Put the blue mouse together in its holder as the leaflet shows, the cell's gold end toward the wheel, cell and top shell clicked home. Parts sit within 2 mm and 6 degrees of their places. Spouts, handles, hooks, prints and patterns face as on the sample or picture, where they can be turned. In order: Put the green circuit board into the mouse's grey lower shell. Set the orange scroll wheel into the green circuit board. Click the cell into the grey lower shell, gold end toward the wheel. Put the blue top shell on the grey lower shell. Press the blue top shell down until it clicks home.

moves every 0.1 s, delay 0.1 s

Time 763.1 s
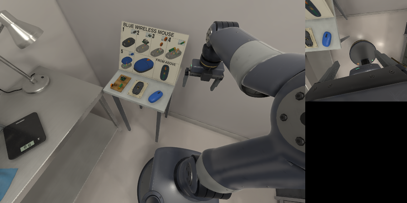C557 R550609340500600500598500482110e544523260

hold
B501505500
B503517500
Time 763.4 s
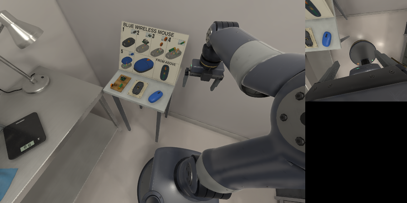C557 R549609340500600500598500482110e544523260

R499500500 B506533500
R497500501 B509545501
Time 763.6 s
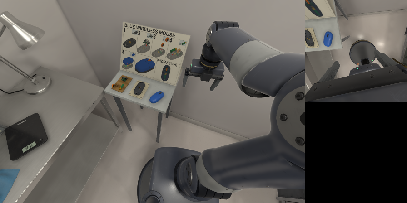C557 R549609340499600500598501482110e543523260

B511551501
B510549501
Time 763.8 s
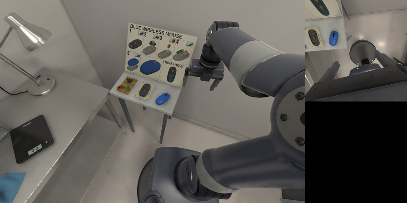C557 R549609340500600500598500482110e546523259

B508543500
B505529500
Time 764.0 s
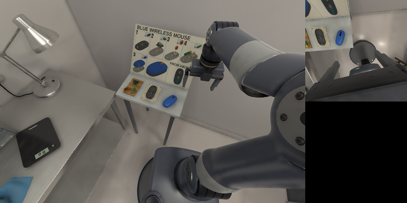C557 R550609340500600500598500482110e546523259

B503513500
hold
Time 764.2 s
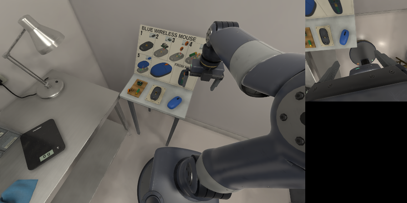C557 R550609340500600500598500482110e545523259

hold
hold
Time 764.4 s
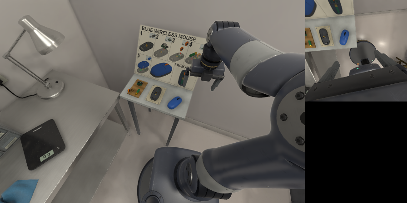C557 R550609340500600500598500482110e543523260

hold
hold
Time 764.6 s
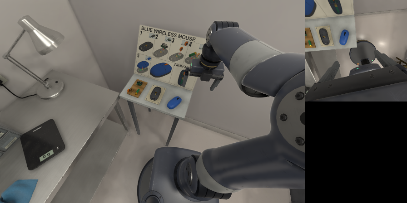C557 R549609340500600500598500482110e544523260

hold
R498501502500500500460
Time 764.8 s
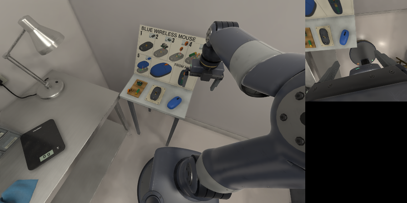C557 R549609340500600500598500482110e544523260

R494504505500501500460
R485510512500502500460
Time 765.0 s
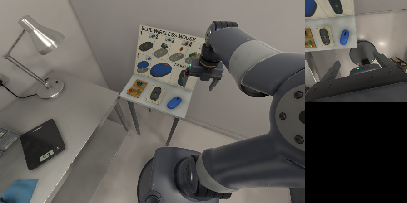C557 R548610341500600500598500482095e544523261

R476516519500502500460
R468521525500503500463
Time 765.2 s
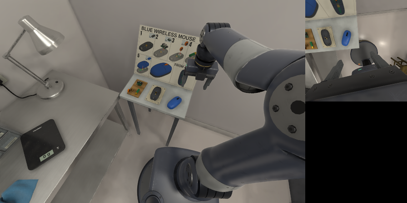C557 R545613344500600500598500480081e543523263

R465522527500504500500
R464523528501504500500
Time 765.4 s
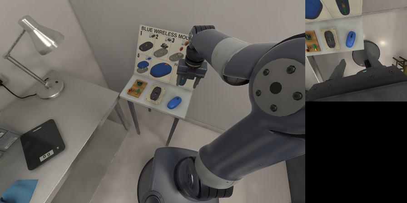C557 R535619351500600499597499477059e542525274

R464524529501504501500
R464524529500504501500
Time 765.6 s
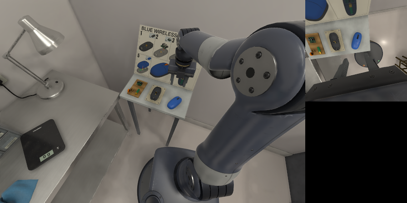C557 R529623355500600500597499475049e541526278

R464523529500504501500
R464523529501504500500
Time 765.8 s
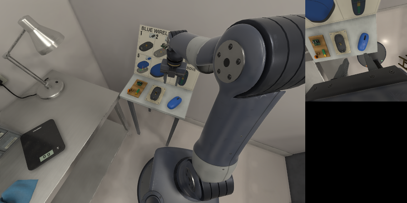C557 R521628362500600499596500472049e537529287

R464523528501503500500
R464523528501503501500
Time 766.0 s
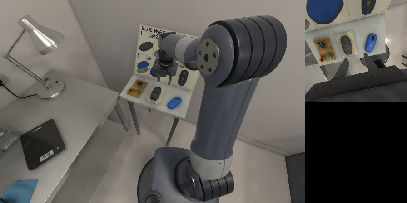C557 R513633368501600499595499469049e534532294

R464523529501504501500
R464523529501504500500
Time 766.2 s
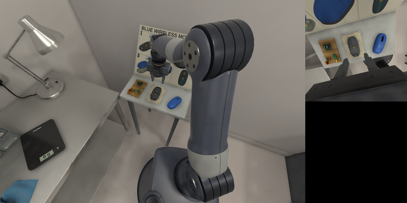C557 R505638374500600500594500467049e529537302

R464523528500504500500
R465523528500504501500
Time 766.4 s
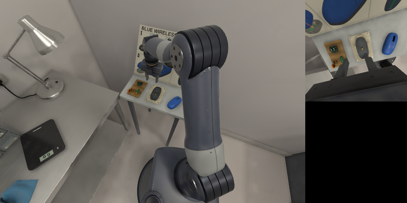C557 R495645382501600499593499463049e522547312

R466523527501504501500
R469521525501503500500
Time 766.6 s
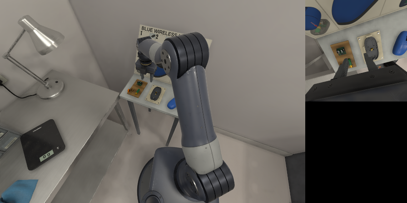C557 R489649387500600499592499461049e519550316

R473517522501503500500
R482511514
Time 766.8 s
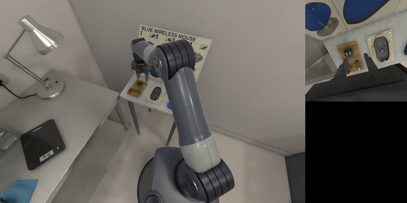C557 R483654392501600499591499459049e515558321

R491505506
R497501502
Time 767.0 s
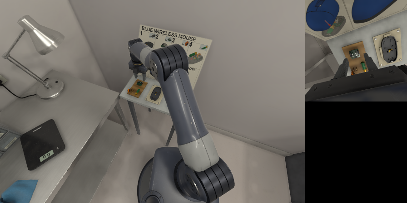C557 R479656395501600500591499458049e512563324

hold
hold
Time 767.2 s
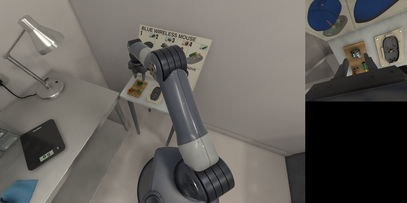C557 R478656396500600500591500458049e512564324

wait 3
R502498498
hold
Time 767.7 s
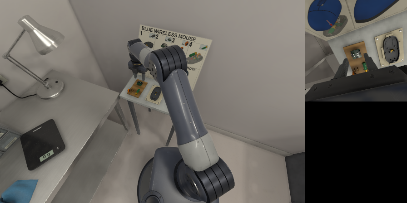C557 R479656395500600500591500458049e512564324

hold
hold
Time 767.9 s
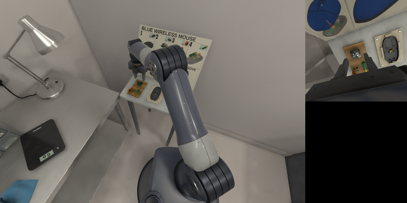C557 R479656395500600500591500458049e512564324

R500502500
R500505500
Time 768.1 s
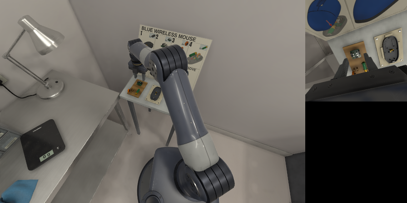C557 R479656395500600500591500458049e512564324

R500510500
R500514500
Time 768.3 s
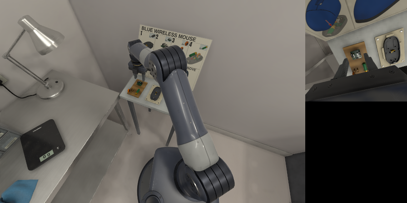C557 R479658396500600500591500458049e512565325

R500516499
R500514499
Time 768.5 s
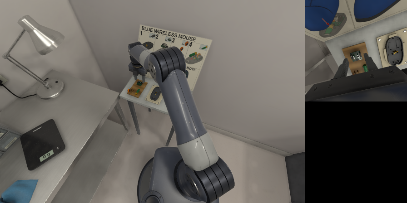C557 R478662396500600500591500458049e511567326

R501510499
R501505499
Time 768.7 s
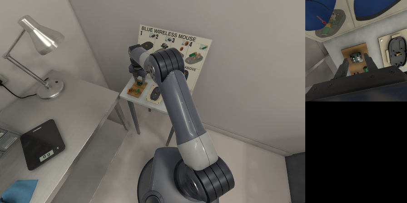C557 R478665396500600500591500458049e511568326

R501502499
hold
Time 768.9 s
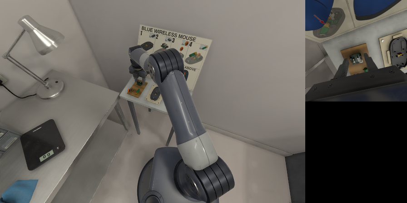C557 R478666396500600500591500458049e511569327

hold
R501498499500500500460
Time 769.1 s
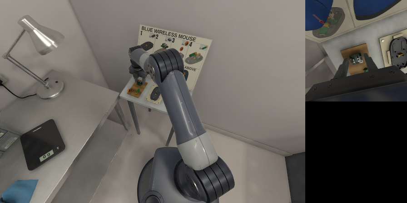C557 R478666396500600500591500458049e511569327

R501498499500500500460
R500499499500500500460
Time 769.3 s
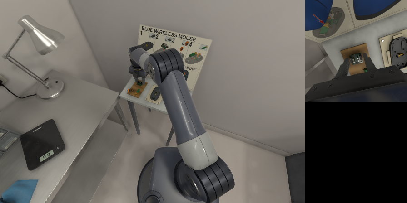C557 R479666396500600500591500458040e511569327

R500499499500500500464
hold
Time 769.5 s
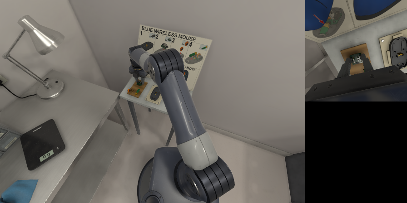C557 R478666396500600500591500458035e511569327

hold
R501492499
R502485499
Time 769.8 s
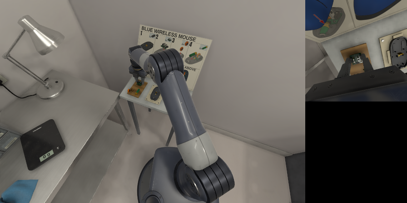C557 R478666396501600500591499458035e510569327

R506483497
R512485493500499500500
